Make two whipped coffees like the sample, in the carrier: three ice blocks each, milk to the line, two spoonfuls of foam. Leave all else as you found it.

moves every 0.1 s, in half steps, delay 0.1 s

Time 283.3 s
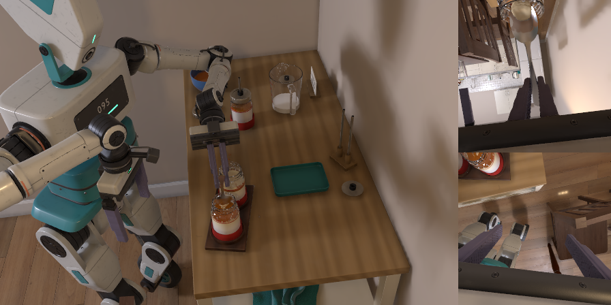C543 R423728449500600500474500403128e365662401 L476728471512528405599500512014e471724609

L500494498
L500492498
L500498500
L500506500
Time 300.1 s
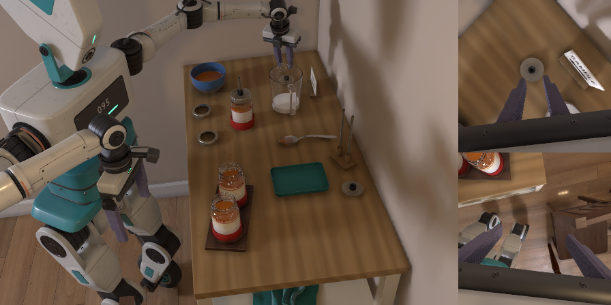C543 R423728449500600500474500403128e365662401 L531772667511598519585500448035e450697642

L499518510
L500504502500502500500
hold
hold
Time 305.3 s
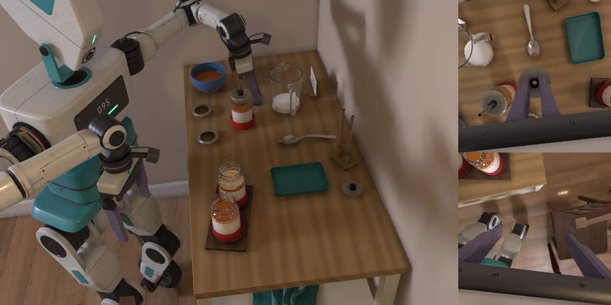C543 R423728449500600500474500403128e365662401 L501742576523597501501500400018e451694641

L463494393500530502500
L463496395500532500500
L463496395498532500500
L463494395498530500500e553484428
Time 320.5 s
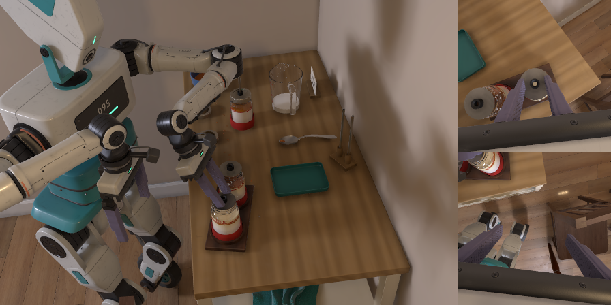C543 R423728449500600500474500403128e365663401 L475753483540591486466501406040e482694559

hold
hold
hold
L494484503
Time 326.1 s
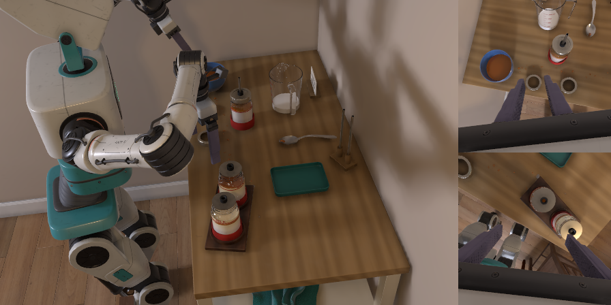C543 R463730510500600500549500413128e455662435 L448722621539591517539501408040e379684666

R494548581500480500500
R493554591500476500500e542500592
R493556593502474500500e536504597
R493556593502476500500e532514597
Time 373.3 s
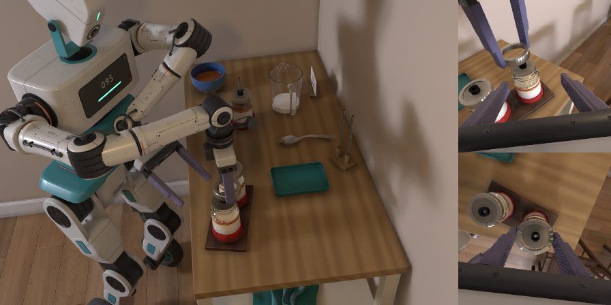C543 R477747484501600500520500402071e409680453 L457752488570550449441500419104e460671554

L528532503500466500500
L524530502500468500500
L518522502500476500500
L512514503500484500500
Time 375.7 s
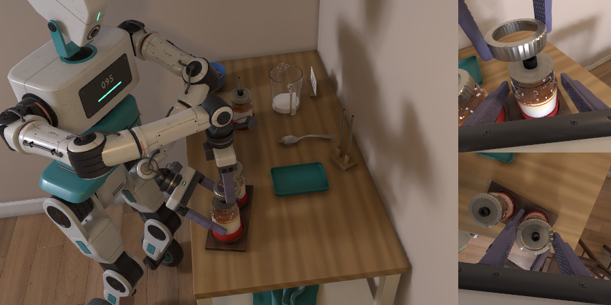C543 R477747485501600500520500402071e409680453 L478771482582550472468500405104e462699551

hold
hold
L500500500500500500460
L500500500500500500460
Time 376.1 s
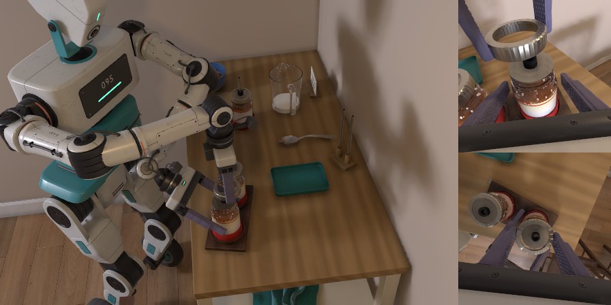C543 R477747484501600500520500402071e409680453 L478771482582550472468500405104e462699551

L500500500500500500460
hold
L500500500500500500460
L500500500500500500460
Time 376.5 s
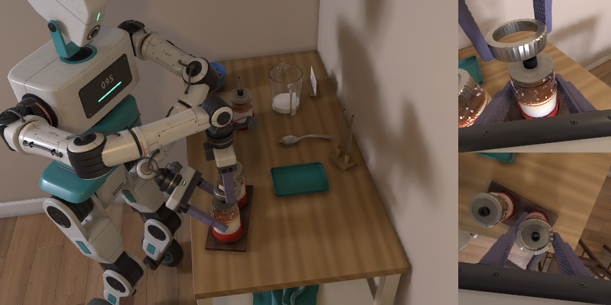C543 R477747484501600500520500402071e409680453 L478771482582550472468500405078e462699551

L500500500500500500490
L500500500500500500490
L500500500500500500490
hold
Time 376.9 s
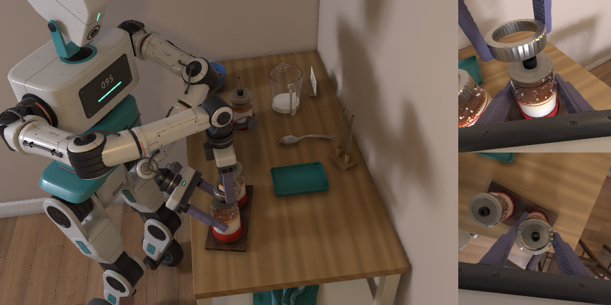C543 R477747484501600500520500402071e409680453 L478771482582550472468500405078e462699551

hold
hold
hold
hold
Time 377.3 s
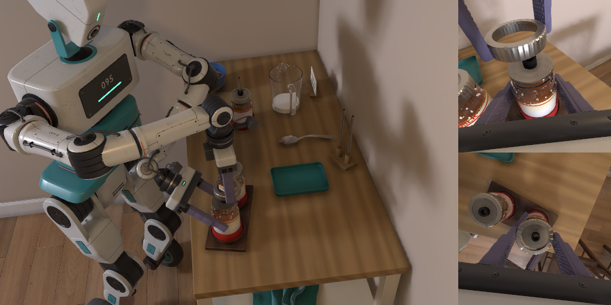C543 R477747484501600500520500402071e409680453 L478771482582550472468500405078e462699551

hold
hold
hold
R492516497500500502500
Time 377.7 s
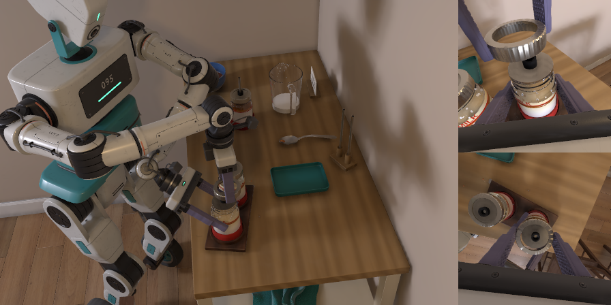C543 R477747484501600500520500402071e409680453 L478771482582550472468500405078e462699551

R483532492
R483538492
R487534495
R494528499500500502500
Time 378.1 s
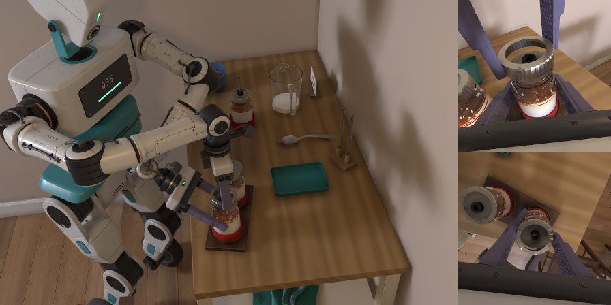C543 R474753483500600500520500402071e407683451 L478771482582550472468500405078e462699551

R500522498
R500522498
hold
hold
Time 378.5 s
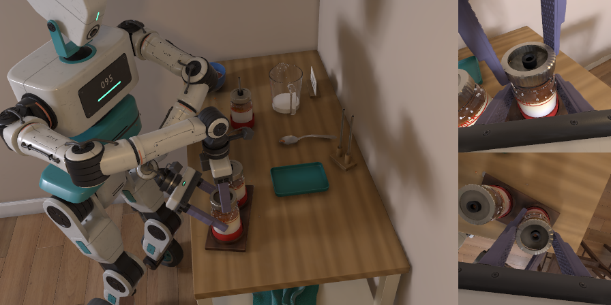C543 R474755483501600499520498402071e407684450 L478771482582550472468500405078e462699551

hold
hold
hold
hold
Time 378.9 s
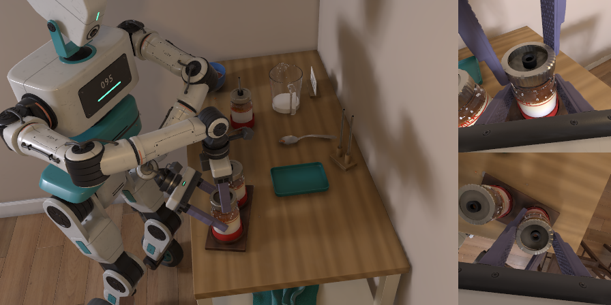C543 R474755483501600498520498402071e407684450 L478771482582550473468500405078e462699551

hold
hold
hold
hold
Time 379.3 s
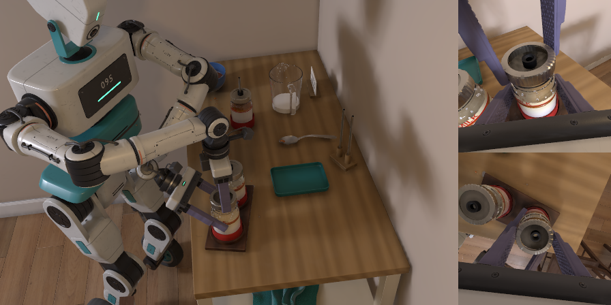C543 R474755483501600498520498402071e407684450 L478771482582550473468500405078e462699551

hold
hold
hold
hold
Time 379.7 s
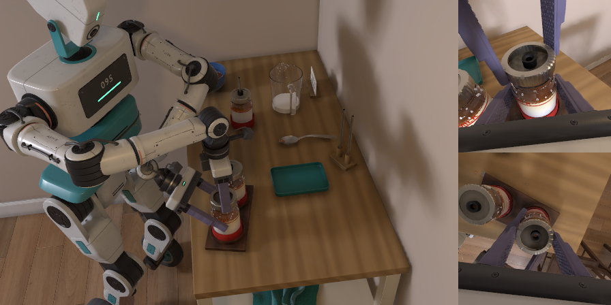C543 R474755483501600499520498402071e407684450 L478771482582550473468500405078e462699551

hold
hold
hold
hold
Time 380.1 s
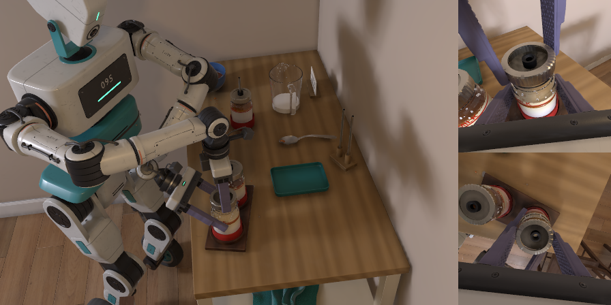C543 R474755483501600499520498402071e407684450 L478771482582550473468500405078e462699551

hold
hold
hold
hold
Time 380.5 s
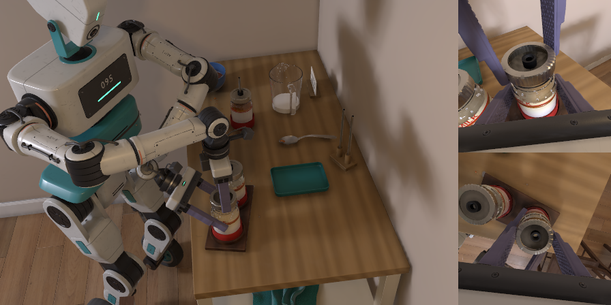C543 R474755483501600499520498402071e407684450 L478771482582550473468500405078e462699551

hold
hold
hold
hold
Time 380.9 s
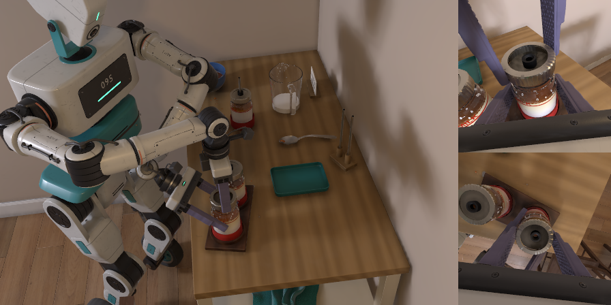C543 R474755483501600499520498402071e407684450 L478771482582550473468500405078e462699551

hold
hold
hold
hold
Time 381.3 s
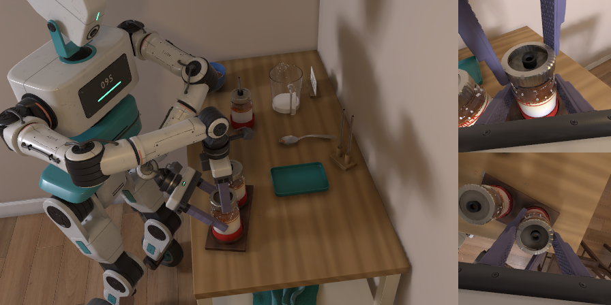C543 R474755483501600499520498402071e407684450 L478771482582550473468500405078e462699551

hold
hold
hold
hold
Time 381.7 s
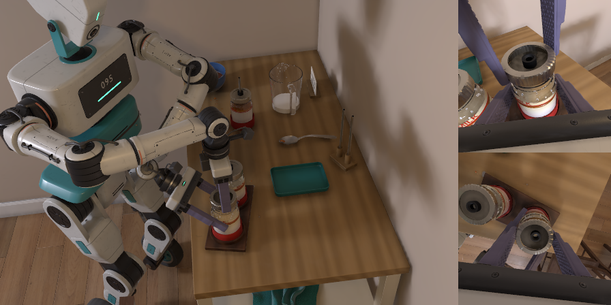C543 R474755483501600499520498402071e407684450 L478771482582550473468500405078e462699551

hold
hold
hold
hold
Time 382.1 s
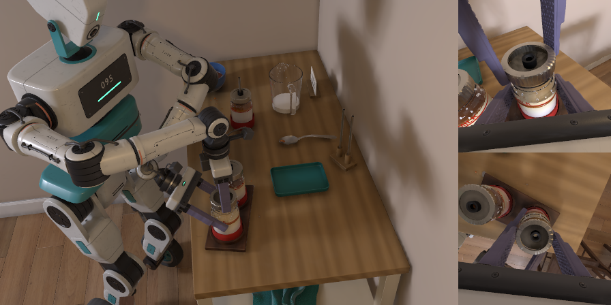C543 R474755483501600499520498402071e407684450 L478771482582550473468500405078e462699551

hold
hold
hold
hold
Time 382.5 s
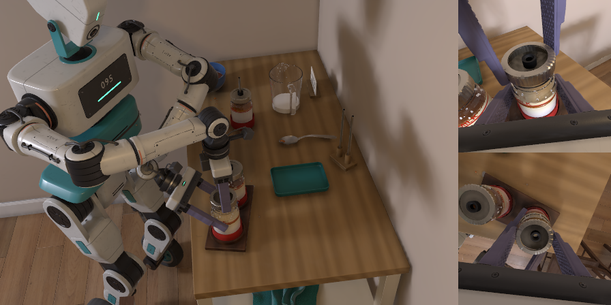C543 R474755483501600499520498402071e407684450 L478771482582550473468500405078e462699551

hold
hold
hold
hold
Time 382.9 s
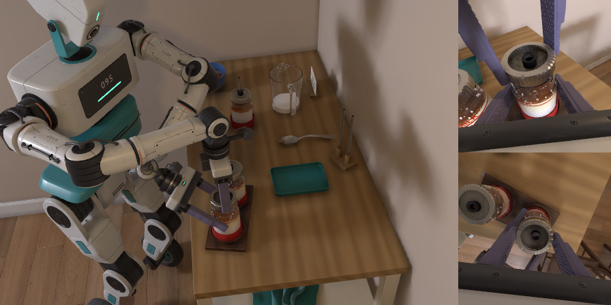C543 R474755483501600499520498402071e407684450 L478771482582550473468500405078e462699551

hold
R498520500
hold
hold
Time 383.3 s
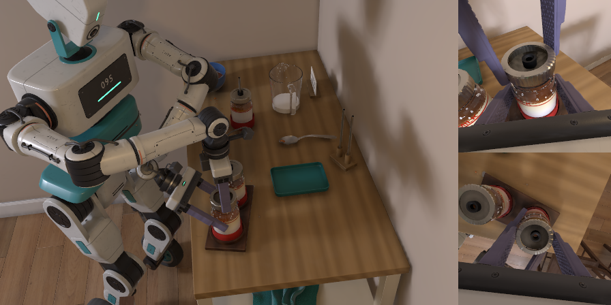C543 R474755483501600498520498402071e407684450 L478771482582550472468500405078e462699551

R500512498
R500504498
R500498498
R500492498
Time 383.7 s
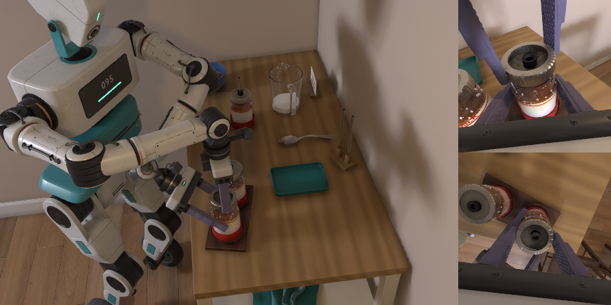C543 R474755483500600500520500402071e407684450 L478771482582550472468500405078e462699551

R502490500
hold
hold
hold
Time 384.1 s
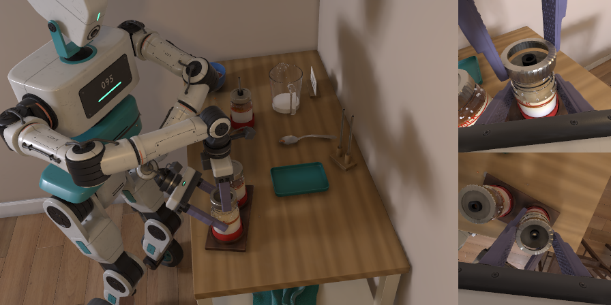C543 R474753483499600500520500402071e407683450 L478771482582550472468500405078e462699551

hold
hold
R498506500500500498500
R498510498
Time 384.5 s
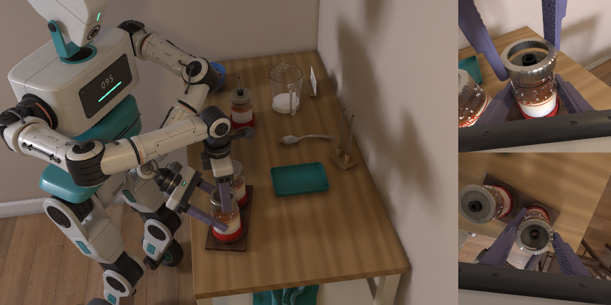C543 R474753483499600500520500402071e407683450 L478771482582550472468500405078e462699551

R500514498
R500514500
R500514500
R500510500
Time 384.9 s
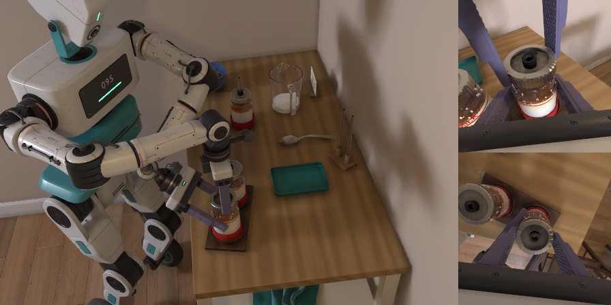C543 R474756483500600500520500402071e407684450 L478771482582550472468500405078e462699551

R500506500
hold
hold
hold
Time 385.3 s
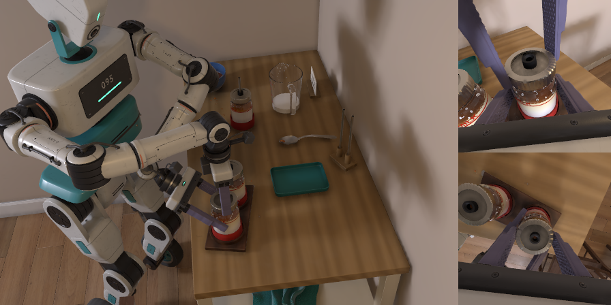C543 R474757483500600500520500402071e407685450 L478771482582550472468500405078e462699551

R500502498500512498500
R500502498500532498500
R500502498500556500500
R502504498500578500500
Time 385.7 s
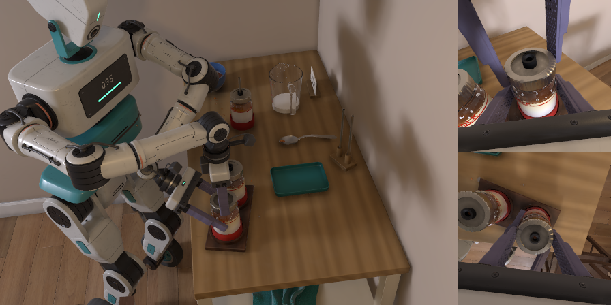C543 R474757483500600500503500400071e407685450 L478771482582550472468500405078e462699551

R502504500500590500500
R500504500500594500500
R500504498500594500500
R500504498500594500500
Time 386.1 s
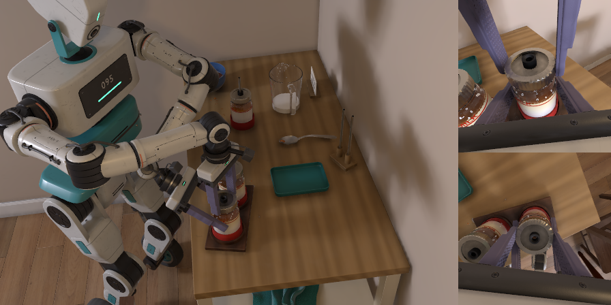C543 R474757483500600500440500420071e407684450 L478771482582550472468500405078e463699551

R500504500500594500500
R500504500500594500500
R500504500500594500500
R500504500500594500500
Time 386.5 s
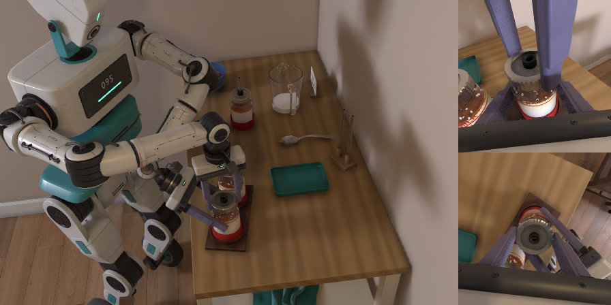C543 R474758483500600500402500479071e407684450 L478771482582550472468500405078e463699551

R500504500500594500500
R500504500500594500500
R500504500500594500500
R500504500500594500500
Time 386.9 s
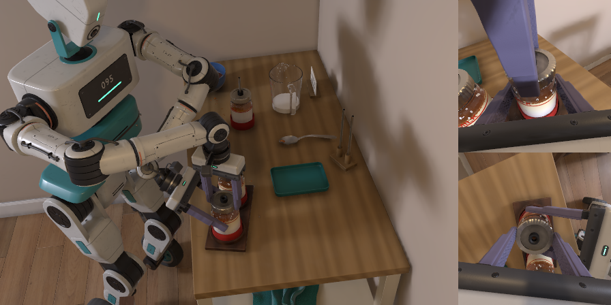C543 R474758483500600500413500548071e407682450 L478771482582550472468500405078e463699551

R500504500500594500500
R502506500500592500500
R502506500500592500500
R502504500500594500500
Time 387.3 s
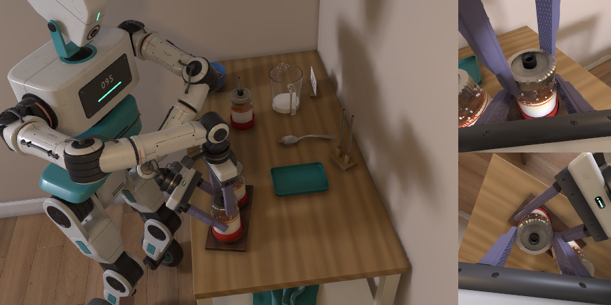C543 R474758483500600500465500594071e407681451 L478771482582550472468500405078e463699551

R502504498502594500500
R502504498502594500500
R502504500500594500500
R502504500500594500500
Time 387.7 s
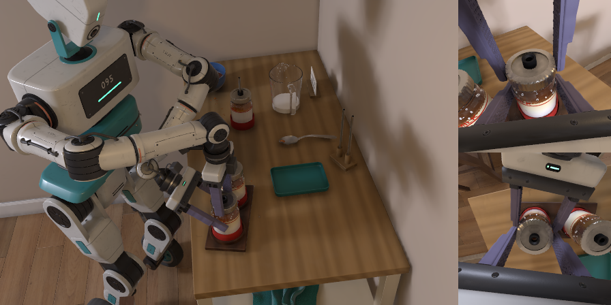C543 R474758483500600500535500594071e407680451 L478771482582550472468500405078e462699551

R502504498502590500500
R502504498502576500500
R502504500500558500500
R502504500500542500500
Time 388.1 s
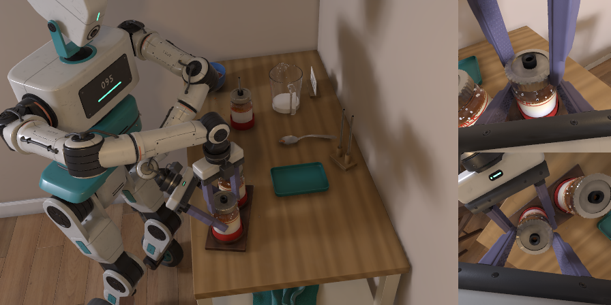C543 R474758483500600500583500556071e407678452 L478771482582550472468500405078e462699551

R502504498502532500500
R500504498502528498500
R500504498500526498500
R502506498500526500500
